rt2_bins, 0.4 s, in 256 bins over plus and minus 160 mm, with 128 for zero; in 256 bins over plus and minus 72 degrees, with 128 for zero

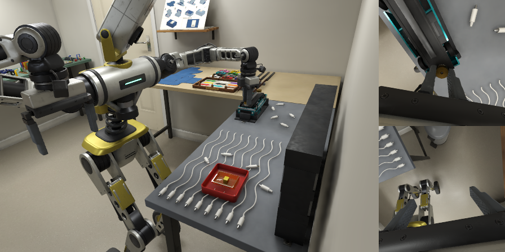R 296 -338 258, 0 0 -100, 0 -100 0, 110. L 347 439 94, 0 0 -100, 84 -55 0, 24. Base. Camera 825 -531 510, -59 68 -45, 78 63 -7

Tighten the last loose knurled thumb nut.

0 128 128 128 128 128 128 0 128 128 128 128 128 41 210 128 128 128
